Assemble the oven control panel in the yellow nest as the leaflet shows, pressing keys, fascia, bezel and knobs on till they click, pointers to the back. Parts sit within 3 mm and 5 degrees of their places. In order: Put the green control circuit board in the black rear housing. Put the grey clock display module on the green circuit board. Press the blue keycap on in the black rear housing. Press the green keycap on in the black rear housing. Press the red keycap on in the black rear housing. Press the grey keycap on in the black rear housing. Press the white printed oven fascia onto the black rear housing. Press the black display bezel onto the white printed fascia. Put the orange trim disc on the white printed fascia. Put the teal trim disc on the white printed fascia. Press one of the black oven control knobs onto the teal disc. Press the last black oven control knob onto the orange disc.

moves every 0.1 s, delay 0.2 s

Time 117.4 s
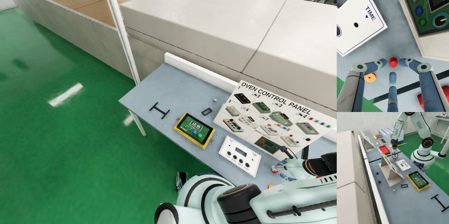C559 R645665260501600501599499488032t500476646i521512647m479512646e605523255

R500503500
hold
Rt500505500i495497500m505498500
Rt500512500i489494500m510494500
Ri489494500m510494500
Rt500502499i496498498m503498499
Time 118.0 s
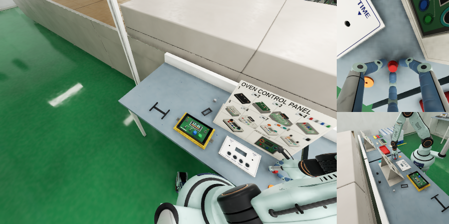C559 R645668260501600501599499487031t500477646i520512647m480512646e609526256

Rt500504497i493496495m507496496
Rt500509495i487493492m513493492
Rt500511495i486492492m515492492
hold
R500499500m513492492
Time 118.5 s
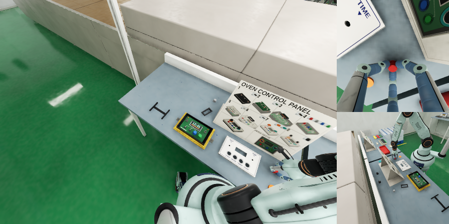C559 R645668260501600501599499487016t500484646i513508646m486508646e609526256

R500493500
R500486500
R500479500
R500477499
R500485500
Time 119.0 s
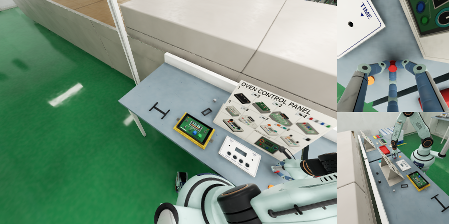C559 R645665260501600501599499487015t500484646i513507646m487507646e606524255

R500495500
hold
hold
R495481503
R487463507
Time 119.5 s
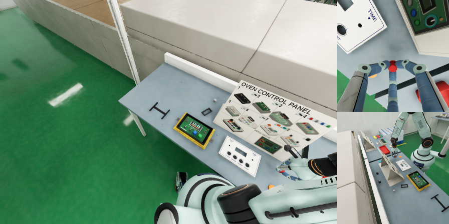C559 R645659260501600501599499487015t500484646i513507646m487507646e601521253

R471462515
R457472523
R448483528
R444493529
R444500529
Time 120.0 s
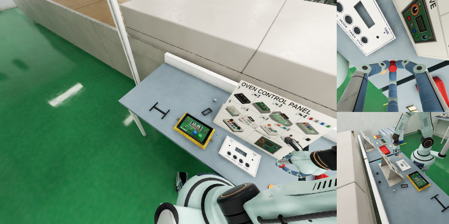C559 R634644266502600501599498487015t500484646i513507646m487507646e583512252

R444504530500500501500
R444506530t500511495i488492493
R443507530500500501500
R443508529
R445508529
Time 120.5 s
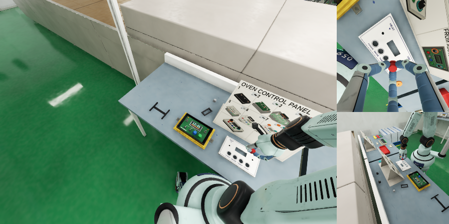C559 R604644283502600500599498487015t500485646i513507646m487507646e567508252

R445508530
R444507530
R444507530
R444508530500499502500
R444508530
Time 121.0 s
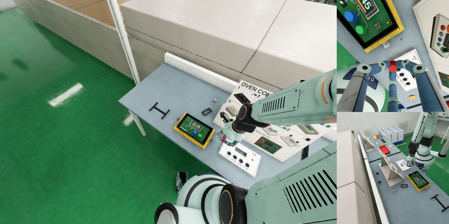C559 R573648299502600500599498487015t500485646i514507646m487507646e560509258

R444508530500500501500
R443508530
R444509529
R455513524
R467515518
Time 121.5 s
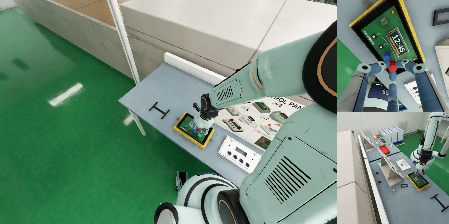C559 R543651315502600499599498488015t500485646i514507646m487507646e551514272

R483511510
hold
hold
hold
R500507499501500501500
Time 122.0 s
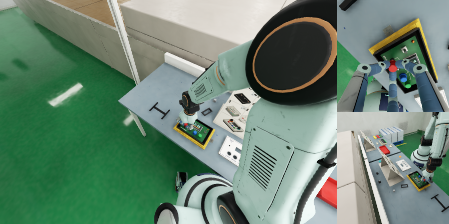C559 R529656323501600499599499488015t500485646i514507646m487507646e543520281

R500514499502500502500
R500515499
R500511499
R500508500
R500507500
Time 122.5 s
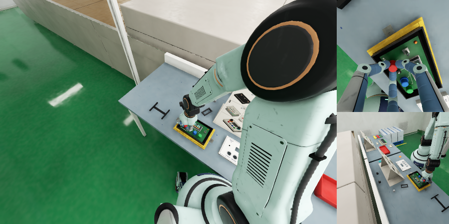C559 R529661323499600501599501488015t500485646i514507646m487507646e543522283

R500507500m512491493
hold
Rt500510495i486493493m513493494
hold
Rt500513493i483491490m516491491
R500503500t500522487i472485479m527484480
R500501500t500521488i474485481m525485482
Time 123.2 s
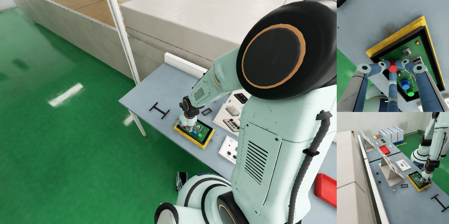C559 R529662323499600501599501488014t500485646i513507645m487507645e543523285

Rt500507497i490495495m509494495
R500501500t500498500i501501500m499500500
Rt500496500i503502500m497502500
hold
hold
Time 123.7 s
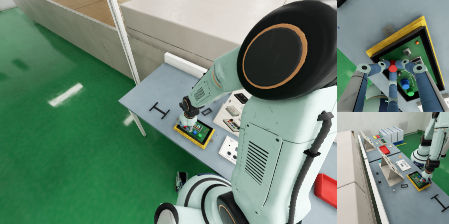C559 R529662323499600501599501488016t500483646i514508646m486508645e543522284

R500497501
R502483502
R505471506t500496500i504502500m497502500
R516474521t500496501i505503501m496502501
R528484537t500496501m495502502
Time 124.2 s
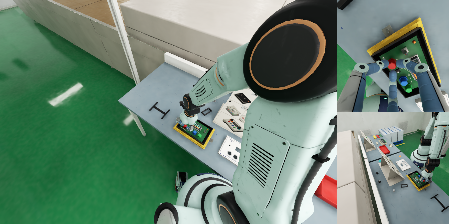C559 R529658323499600501599501488021t500481645i516509645m485509645e544521282

R534495546i503502501
R536502547m498501501
R537505546500500499500t500499500
R538505545
R539505544
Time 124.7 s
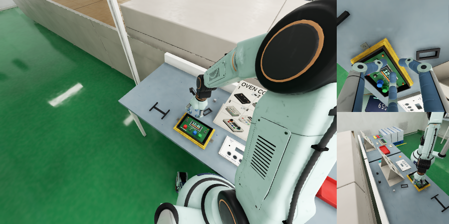C559 R546652344499600501599501488031t500476646i521512646m480512647e551523286

R542506542
R544507539
R546507535
R548507532
R548507528
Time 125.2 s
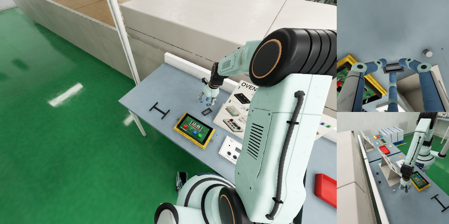C559 R568655367499600500599501488032t500476646i521512646m479512647e561535299

R541507522
R529505514
R514502507
R504500502
hold
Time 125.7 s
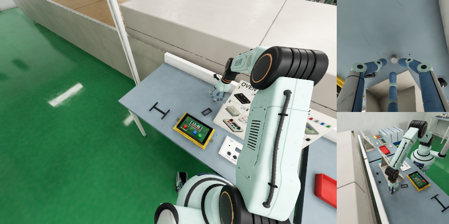C559 R589658378500600500599500488032t500476646i521512646m479512647e572548307

hold
R499512499
R499522499
R500524499
R500517500
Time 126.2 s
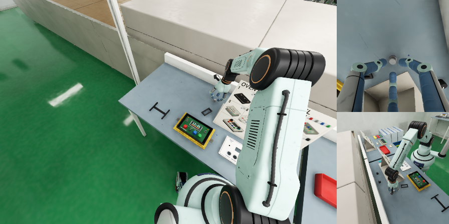C559 R590662378500600501599500488032t500476646i521512646m479512647e572549308

R500510500
hold
hold
Rt500505500i495497500m505497500
Rt500511500i490494500m510494500
Rt500511500i489494500m510494500
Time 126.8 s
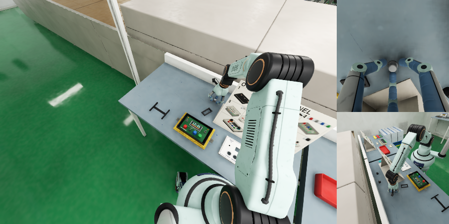C559 R590668378500600501599500488032t500476646i521512647m479512647e573553310

Rt500501500i497499499m503498499
Rt500504498i493497496m507496496
Rt500509495i488493492m512493492
Rt500511494i486492491m515492491
Ri487492492
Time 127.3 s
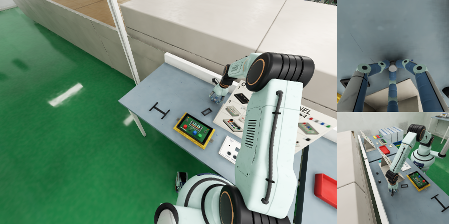C559 R590668378500600501599500488016t500484646i514508646m486508647e573553310

R500499500i487493493
R500493500
R500486500
R500479500
R500477500
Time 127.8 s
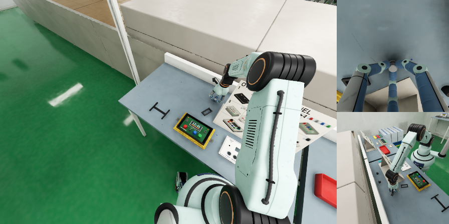C559 R590666378500600501599500488015t500484646i513507646m487507646e573552310

R500485499
R500495500
hold
hold
R486492494
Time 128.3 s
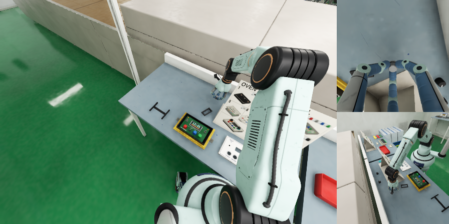C559 R590658378500600501599500488015t500484646i513507646m487507646e572548307

R472485487
R465487481
R464493476
R461497467
R458498456
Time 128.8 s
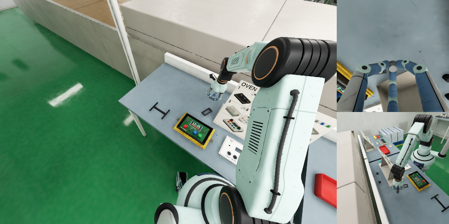C559 R578654372500600501599500488015t500484645i513507646m487507646e567541303

R458499449499499500500
R461499447
R462500446
R462501445
R463501445
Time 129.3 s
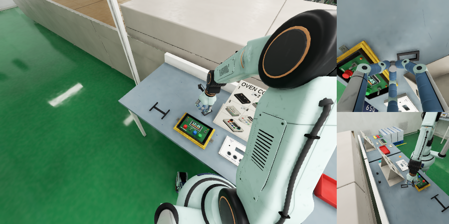C559 R556653347501600501599499489015t500484645i513507646m487507646e557526291

R465502446
R471506455
R479510468
R489508484
R496504495
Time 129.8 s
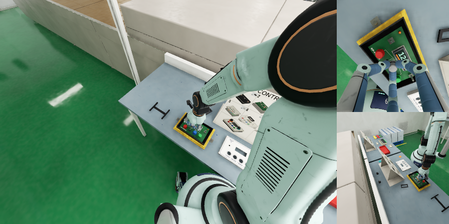C559 R538655320501600501599500489015t500484645i513507646m487507646e549517278

hold
hold
R500507501
R499513501
R499513501501500500500
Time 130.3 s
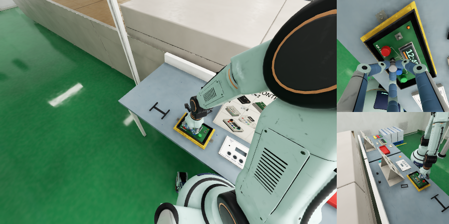C559 R536657318500600501599500489015t500484645i513507646m487507646e547518278

R500510500
R500508499
R500507500m513492492
R500507500
hold
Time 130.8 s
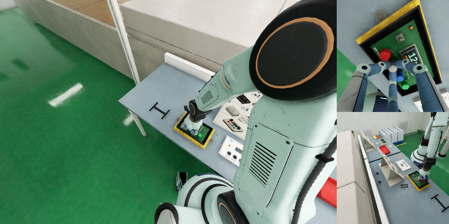C559 R535663318500600502599500489014t500485645i513507646m487507645e546521283

hold
R500503500t500517491i478488485m522487485
R500501500i479488486m522488486
R500500500t500506497i493496496m507496496
Rt500498500i501501500m499501500
Rt500497500i503501500m497501500
Rt500497500i502501500m497501500
hold
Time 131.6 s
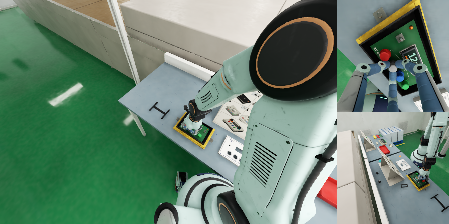C559 R535662318500600501599500489016t500484645i514508645m486508645e546521282

R500499500
R500490500t500501500
R500480500t500501500
R500477500
R500480500t500498501i502501501m499501501
R500488500t500497501i503502501m498502501
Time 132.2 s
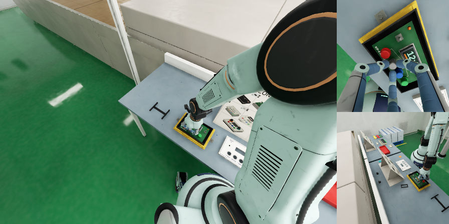C559 R535658318500600501599500489019t500482645i515508645m484508645e547518278

Rt500497501
Rt500498501m498501501
R500500501
Rt500498501i501501501m498501501
Rt500486504i512507504m488507504
Rt500455504i538522504m462522504
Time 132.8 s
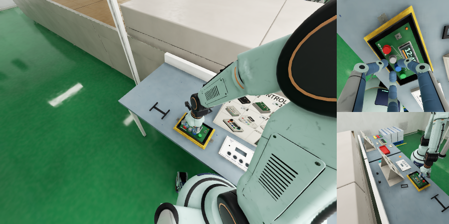C559 R535653318500600501599500489026t500479646i518510646m482510646e548515274

Rt500431491i560535492m440535492
Rt500436482i563537479m437537479
Rt500455477i544526477m456525477
Rt500479486i522513484
Rt500493494
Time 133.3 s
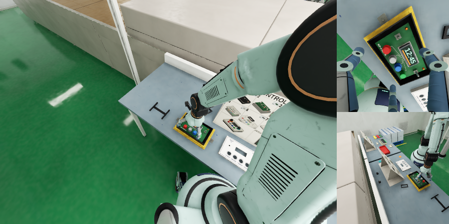C559 R535653318500600501599500489142t500413642i574542645m426543645e548515274

Rt500496495
Rt500498497m499501499
Rt500500499i499499500m501500501
R508496496500492500500t500511509i489493508m512494508
R520490491500480500500t500512510i489493508m511494508
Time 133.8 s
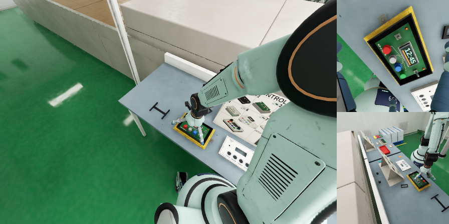C559 R535653318500600501599500489142t500392628i595555629m405555629e548515274

R531489486500469500500t500512509i489494508m510494507
R538494483500463499500t500505504i492495506m508495506
R541497483499459499500t500504503i495498504m505497504
R541498482499458499500t500503503i497498503m504498504
R541499482500458499500t500501500i499500501m501499501
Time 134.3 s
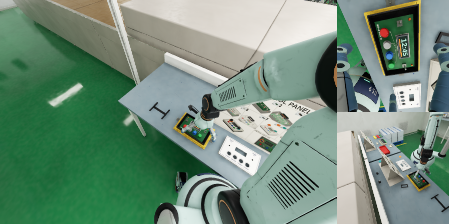C559 R547649312500600502596500530142t500405638i582547639m417548638e553512267

R542499482500458499500t500507503i490494505m510494505
R541498482499458499500t500502501i499500500m501499500
R542498482499458499500
R541499482500458499500i504502498
R541500481500459499500
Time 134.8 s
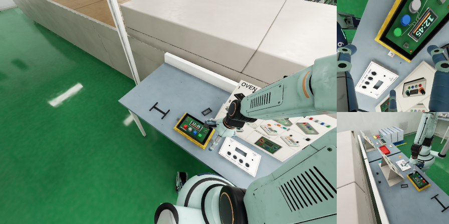C559 R570648303500600501546499589142t500411642i575543643m425543643e560510260

R541501480499459499500m499501500
R541504478499458498500
R539507476500458498500
R539511472500458499500
R534514471499463499500
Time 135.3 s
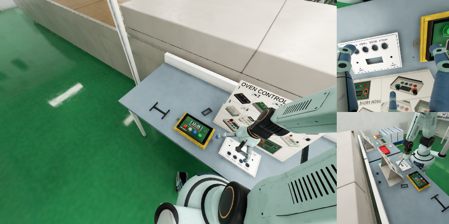C559 R592648292500600501470499595142t500409641i579545641m421546641e567509258

R527515475499470498500
R517511483499481499500
R507505492499492499500
R501501498
hold
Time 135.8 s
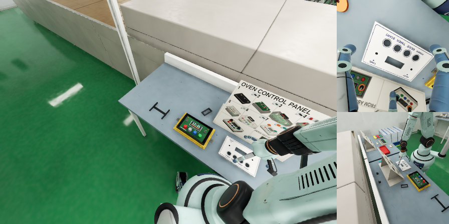C559 R608655278500600501421499561142t500409641i579545641m421546641e578512259

hold
R501507499500500500500
R502518498
R502524499
R502525499
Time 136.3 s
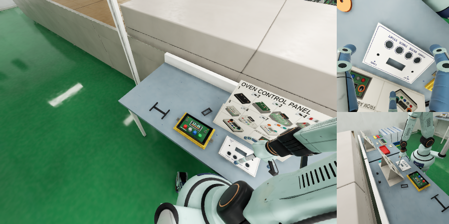C559 R609656278501600501420500560142t500409641i579545641m421546641e579513260

R501521499
R500516500
R500510500
hold
hold
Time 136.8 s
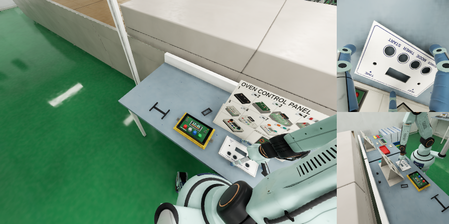C559 R609668277501600500420500560142t500409641i579545641m421546641e590521269

Rt500502501m502499501
Rt500512505i490495505m511494505
Rt500512505
Ri491495505
Rt500497500i500500501m500500501
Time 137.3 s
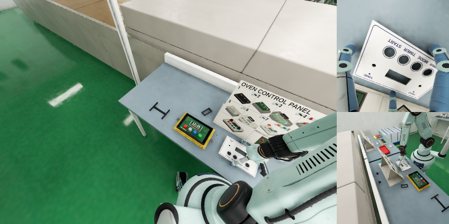C559 R609669277501600500420500560142t500413643i577544642m424544643e591521269

Rt500501501i493496503m507496503
Rt500508503i485491505m515491506
Rt500511503i483490506m518490506
hold
Ri484493505
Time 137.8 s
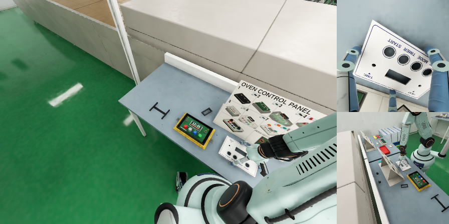C559 R609669277501600501420500560142t500420647i571540646m429539646e591521269

Rm516493505
R500497500t500508502
R500490500t500507502
R500482500i485494504m515493504
R500476500
R500481499i486495504m514494504
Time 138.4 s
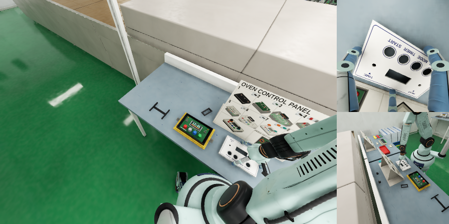C559 R609666277501600501420500560142t500420646i571540646m430539646e589520268

R500491499t500506502m514495504
Ri487496504m513495504
Rt500505502i488496504m512496504
Ri488497504
R498489502
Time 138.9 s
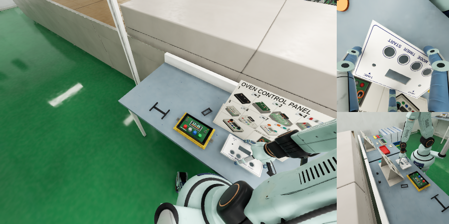C559 R609659277501600501420500560142t500420646i571540646m429539646e583515262

R495471504t500506502i486495504m514494504
R485461510t500508502i484493505m517493505
R472460519i483493505
R463468527
R458476531
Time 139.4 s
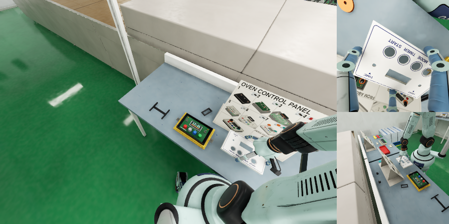C559 R605647280501600501420501560142t500420647i571540646m429540646e572510255

R457485531m517494505
R458491531t500507502i484494505
R458495530t500506502m516494505
R459498530501500502500i485495505
R457502531
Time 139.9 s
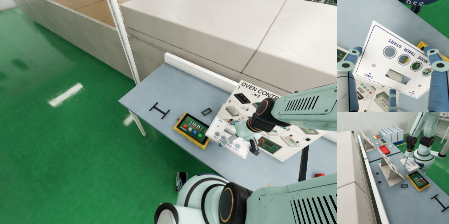C559 R582637297502600500420501560142t500421647i571540646m429540646e559506247

R455507533t500507502i484495504
R455516533i483494504m517494505
R459528530t500508502m518494505
R470535521
R483537512t500507502
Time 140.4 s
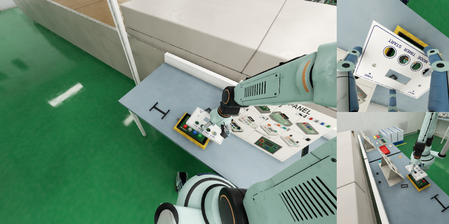C559 R559641313501600501420501560142t500421647i570540646m429540646e557509258

R494527504t500506502m517493505
R498513501i484495505m516494505
Rt500505501
hold
Rt500506502
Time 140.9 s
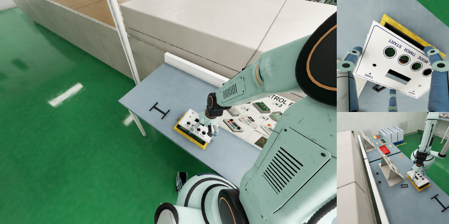C559 R553654318500600501420499560142t500421647i571541646m429541646e555516275

R496502499
R489506496i484496504
R488509496
R494509498t500507502i482495505m518494505
R499509500i482494505m519493505
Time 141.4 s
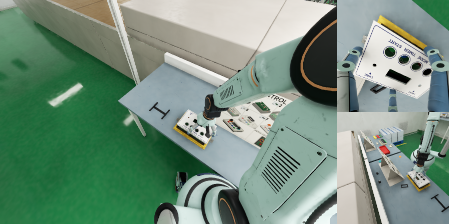C559 R550656317500600501420499560142t500421647i570541646m429541646e554516276

R501509500
R500509500
R500509500m519494505
R500507500
hold
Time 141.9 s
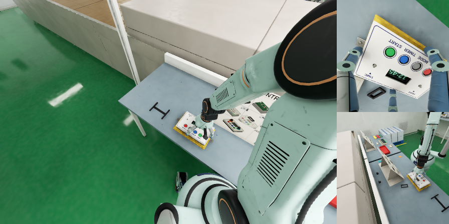C559 R549661317500600501420499560142t500421647i570541646m429540646e553519280

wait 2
R500500500t500510502i476492505m524491505
Rt500522504i461483505m539482505
R501501500t500528504i454479504m546478504
Ri453479504m547478504
R500503500
R500506500
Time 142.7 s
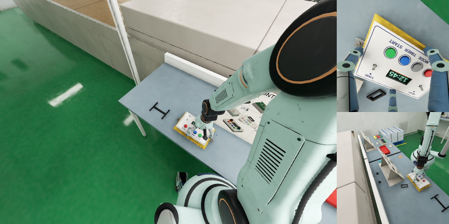C559 R549663317500600501420499560142t500423647i570540646m430540646e553520282

R500508500i452480504
R500510500m548479504
R500510500t500527504i457475504m544475504
hold
hold
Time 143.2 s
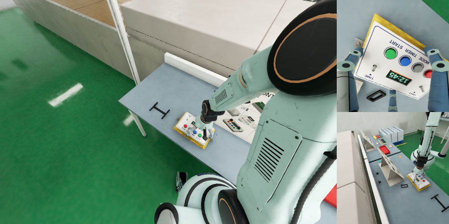C559 R549663317500600502420499560142t500424648i570540646m430540646e553521283

hold
R499502500t500529504i454477504m547477503
R499498500t500522504i464482505m536482505
Rt500508502i488494504m512494504
R500499500t500499500i501501500m499501500
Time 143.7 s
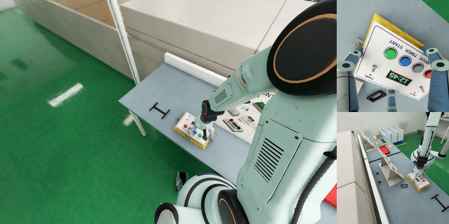C559 R549663317500600501420499560140t500424648i570536647m430536647e553521283

R500499500t500497500i503502500m498502500
Rt500496499i504503498m497503498
Rt500491496i505506496m494506496
Rt500492496i504505497m495507496
Ri502504498m498504498
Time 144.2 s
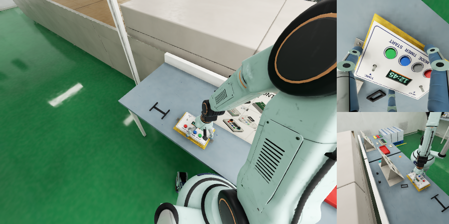C559 R549663317500600501420499560142t500419647i574539645m427538646e553520282

hold
Ri499501500
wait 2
R500498500
R500487500
R500475500
